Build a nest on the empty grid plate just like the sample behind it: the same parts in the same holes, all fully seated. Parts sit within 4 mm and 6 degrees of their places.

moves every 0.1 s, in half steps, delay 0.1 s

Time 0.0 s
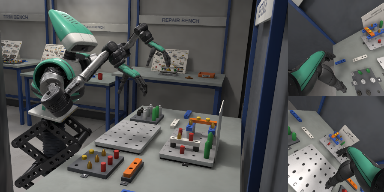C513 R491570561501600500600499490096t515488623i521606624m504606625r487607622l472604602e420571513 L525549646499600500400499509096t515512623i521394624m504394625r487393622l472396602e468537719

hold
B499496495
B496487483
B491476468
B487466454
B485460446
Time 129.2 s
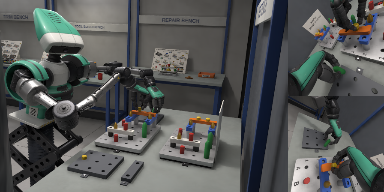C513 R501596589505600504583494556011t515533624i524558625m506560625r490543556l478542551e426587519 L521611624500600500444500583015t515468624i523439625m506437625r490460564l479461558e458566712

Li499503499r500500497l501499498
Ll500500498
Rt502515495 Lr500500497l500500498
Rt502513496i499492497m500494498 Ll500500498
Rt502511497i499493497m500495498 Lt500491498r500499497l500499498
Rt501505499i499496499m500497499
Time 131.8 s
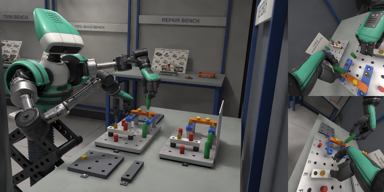C513 R480596553505600505565493576034t515523624i524571626m507571626r490541566l478540559e399589497 L510579580500600501444500583015t515468624i523439625m506438625r490458556l478458551e474552679

R438524397500478502500 L472508393t501486496i499506498m499509496
R440524397500478502500 L474512398
R438524397500478502500 L474518400
R438524399500478500500e427470482 L474524404
R440524399500478500500e435466485 L475530408
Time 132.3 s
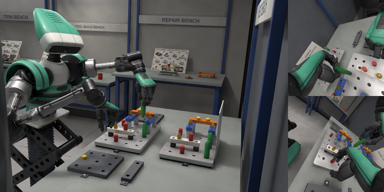C513 R465602527504600506550493586034t515523624i524571626m507571626r490540566l479539560e378586489 L503581553500600501444500583014t515468624i523440624m506438625r489457556l478458551e476550656

R442528401500480502500 L478542418e484510426
R445534407500482502500 L482554428498500500500e483516438
R452544422500484502500 L488564447e488522455
R464554443500488500500 L493568467
R477556466500492502500 L497564486
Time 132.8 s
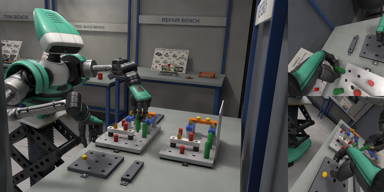C513 R451609504503600506535493593034t515523624i524571626m507571626r490540566l479539560e364579487 L498592533500600500444500583014t515468624i523440624m506438625r489457556l478458551e472553638

R491542485 L500546496t500489497i500504499m500507497
R496526496 L500528500t499492497i500503499m500506497
R500514500
hold
R500502502 Lt500491498
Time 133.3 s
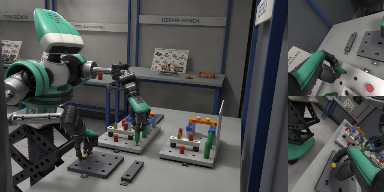C513 R448619499502600506532493595034t515523624i524571626m507571626r490540566l479539560e362580487 L498603531500600500444500583014t514468624i524440624m506438625r489457556l478458551e472559636

L500500502
hold
hold
hold
R500504500t500505500i500494500m500493500 L498502500
R500508502t500511500i500488500m500488500 L496506498
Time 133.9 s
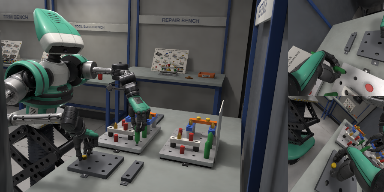C513 R448619499502600506532494595034t515523624i524571626m507571626r490540566l479539560e362580487 L498603531500600500444500583014t514469624i524440624m506438625r489457556l478458551e472559636

R500508502t500511500i500488500m500488500 L496512498
R500504500t500504500i500493499m499493499 L498514500
R500504500t500499500m499498499 L500514500
Rt500506498i499497499m499495498r500500499l500500499 L502514500
Rt501512496i499494498m500493497r500500497l500500497 L500512500
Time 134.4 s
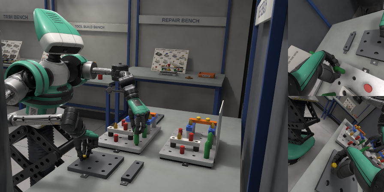C513 R448620499502600506532494595015t515531624i524560625m506561626r490540566l479539560e362580487 L497606531500600500444500583014t514469624i524440624m506438625r489457556l478458551e472560636

Rt501517494i499493497m500492496l501500497 L500512500
Rt501515495i499493497m500492496r500500497
Rt501515495i499492497m500491496r500500497l501501497
hold
Ri498492498r500500497l500500498
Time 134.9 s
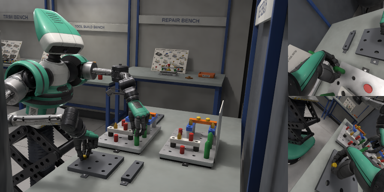C513 R448620499502600506532494595012t516532624i524559625m506560625r490540562l479539556e362580487 L497608531500600500444500583014t514469624i524440624m506438625r489457556l478458551e472561636

Rr500500497l500500498
Lt501490497i499503499m501505498
Rr500501497l500501498
hold
hold
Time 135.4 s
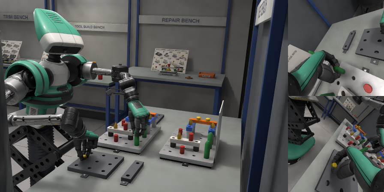C513 R448620499502600506532494595012t516532624i524559625m507560625r490541558l479540552e362580487 L497608531500600500444500583014t515468624i523440624m507437625r489457556l478458551e472561636

hold
Rr499501499l500501499 L500502500
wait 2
Rr500502499 L500500500t501493498m500505499
R500500500 L500498500t500498500i500501500m500502500
R500490500 Lt500501500i500499500m500499500
R500478500 L500496500t500501500i500498500
R500462500t500510497i499495498m499493497 L500496500t500501500i500498500m500498500
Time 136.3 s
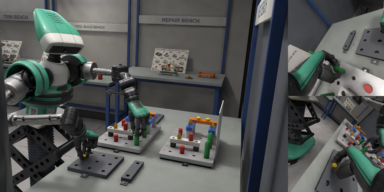C513 R448619499502600506532494595012t515532624i524559625m507560625r490543556l478542551e362580487 L498608531500600500444500583017t515470624i524439624m507436625r489457556l478458551e472561636

R502452504 L500494500t500502500i500497500m500497500
R517440519500504500500 L500492500t500506500i500494501m500494500r500501501l500501501
R531436541500508500500 L500486500t500508500i500492501m500493500r500501502l501502505
R547442564500514500500 L500470502r500501505l500502503
R556454579500518500500 L501452508i500496500r500501504l501502505
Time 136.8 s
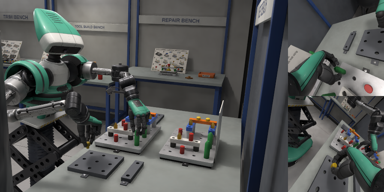C513 R452606504502600506535494593012t515532624i523559625m506560625r490543556l478542551e366580487 L498606531500600500444500583031t514476624i524431625m507429625r490458557l478459553e472561636

R563466587500518500500 L505442537r500501506l500500503e509468533
R565470587500518498500t501512496i499494498 L511446567l500499503e519470566
R565472589500520498500t501514496m500492497 L514458597500502500500i500499500r500501505l501500502e525480594
R565474589500520500500t501516495i499493498m500491496 L515474612r500500502l501500501e524498606
R565474589500520500500 L519482618r500500502e515500614
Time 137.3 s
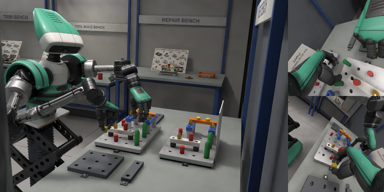C513 R468598526503600506550494586012t515532624i524559625m507560625r490543556l478542551e380585490 L500594545501600500444501583035t514478624i524428625m507428625r490460565l478460558e475555647

R565474587500520498500m499491496 L519488620502502502500t501500500l500501501e505500615
R563474587500520498500 L519490620
R563476587500518498500 L517492620
R565476587500520498500 L517492620
R565474587500520498500 L519492620502502502500
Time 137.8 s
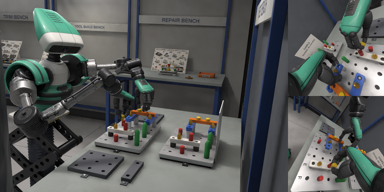C513 R484592548504600505563494577012t515532624i524559625m506560625r490543556l478542551e400587497 L504591575501600500445501584036t515478624i524428625m507428625r490460566l478461559e475556676

R565476587498520498500 L519492620e466502604
R565476587498520498500 L519490620502502500500
R563478587500520498500 L517490620500502500500
R563478585500518498500 L517490620
R562488583500518500500 L517492620502502502500
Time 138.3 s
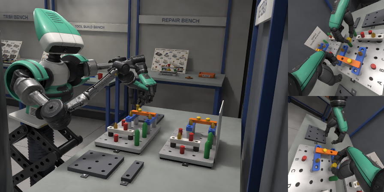C513 R500586570505600504576494565012t515532624i524559625m506560625r490543556l478542551e420583509 L508589604501600499446501584036t515478624i524428625m507428625r490460566l478461559e466557700

R558498577500518500500 L519490616
R544520558500514498500 L516492604
R529536536500510498500e514504523 L513492585500502500500
R515542515 L509496561
R506532504t501513496 L507496541
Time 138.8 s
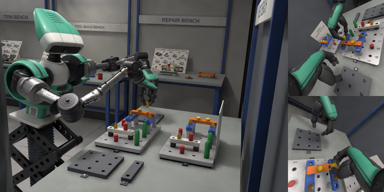C513 R511590586505600504583494556012t515532624i524559625m506560625r490543556l478542551e430580522 L512587631500600499448501585036t515478624i524428625m507428625r490460566l478461559e452560718

R500518500t501510497i499495498m500493497 L502498520
hold
hold
hold
R500504500
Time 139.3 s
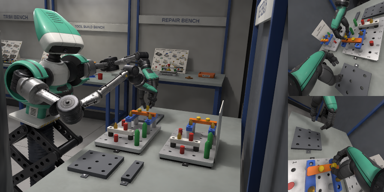C513 R511592586505600504583494556012t515532624i524558625m507560625r490543556l478542551e430581522 L512587634500600500448500585036t515478624i524428625m507428625r490460566l478461559e451560719

R502510500
R502514500
R500514500
R500514500
R500514500
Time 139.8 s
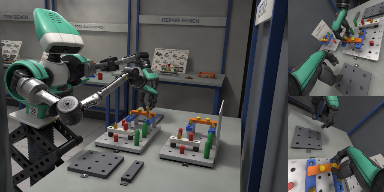C513 R512595586505600504583494556012t515532624i524558625m507560625r490543556l478542551e430583522 L512587634500600500448500585036t515478624i524428625m507428625r490460566l478461559e451560719

R500514500
R498510500
R498506500
hold
hold
R500500500t501505499i499498500m500496499
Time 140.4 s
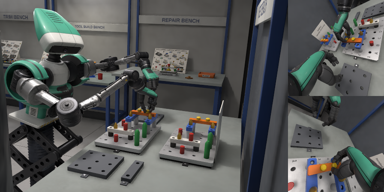C513 R512597586505600504583493556012t515532624i524558625m507560625r490543556l478542551e429584522 L512586634500600500448500585036t515478624i524428625m507428625r490460566l478461559e451560719

R500498500t500499500i500499500m500499500
Ri500501500m500501500
R500496500t500498500i500501500m500502500
Ri500503500m500503500 L500498502
R500494500t500498500i500503500m500503500
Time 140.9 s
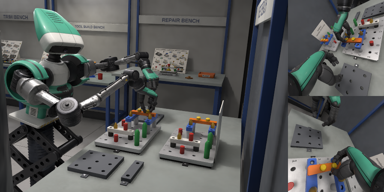C513 R512597586505600504583494556016t515529624i524560625m507562626r490543556l478542551e429584522 L512587633500600500448500585036t515478624i524428625m507428625r490460566l478461559e451560719

R500492500t500492500i500510500m500509499r500498504l500499503
R500486500t500494500
R498476500r500498507l501498506
R496468496i500503500r500500504
R488474479500502500500r500500504l500500503
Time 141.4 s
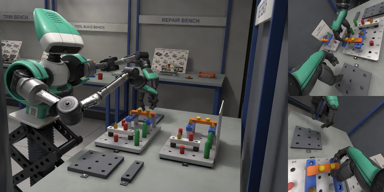C513 R512594586505600504583493556032t515523624i524570625m507571625r490541561l479540556e430583522 L512586634500600500448500585036t515478624i524428625m507428625r490460566l478461559e451560719

R475486458498504500500r500500502l500500502
R459494431498506502500r500500502l500500502
R449492412500506502500
R444492401500508504500r500499501
R442492399500508504500r500499501
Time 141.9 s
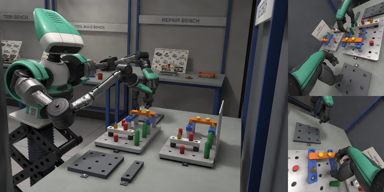C513 R503590571505600503585494552033t515523624i524571625m507571625r490541565l478539559e423583513 L512586634500600500448500585036t515478624i524428625m507428625r490460566l478461559e451560719

R442492401498508504500e431496438
R442492399498508504500e427492440
R442492399498508504500
R442492399500508504500
R442492399500508504500
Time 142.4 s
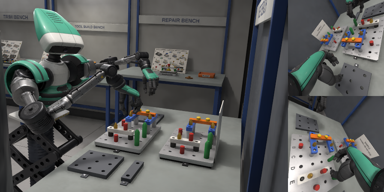C513 R489588546503600501589496546033t515523624i524571625m507571625r490540566l478539559e406583498 L512587634500600500448500585036t515478624i524428625m507428625r490460566l478461559e451560719

R442492399500508504500
R442492399498508504500
R443490403498508504500
R451492414500508504500
R460494429500506504500
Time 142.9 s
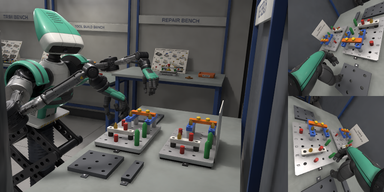C513 R475586521501600500592499540033t515523624i524571625m507571625r490540566l478539559e385580489 L512586634500600500448500585036t515478624i524428625m507428625r490460566l478461559e451560719

R470496447500504504500
R481496464 L500500500
R489498481500502500500
hold
hold
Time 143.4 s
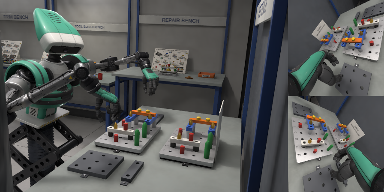C513 R469585511500600500593500537033t515523624i524571625m507571625r490540566l478539559e375576486 L512587634500600500448500585036t515478624i524428625m507428625r490460566l478461559e451560719

hold
hold
hold
hold
hold
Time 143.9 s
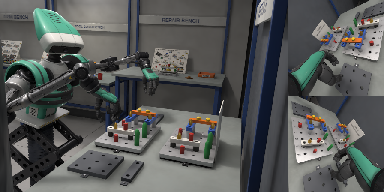C513 R469586511500600500593500537033t515523624i524571625m507571625r490540566l478539559e375576486 L512586634500600500448500585036t515478624i524428625m507428625r490460566l478461559e451560719

hold
hold
hold
hold
hold
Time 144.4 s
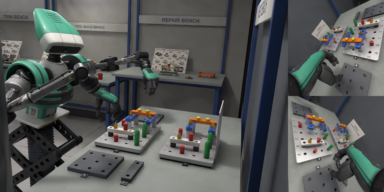C513 R469586511500600500593500537033t515523624i524571625m507571625r490540566l478539559e375576486 L512586634500600500448500585036t515478624i524428625m507428625r490460566l478461559e451560719

done
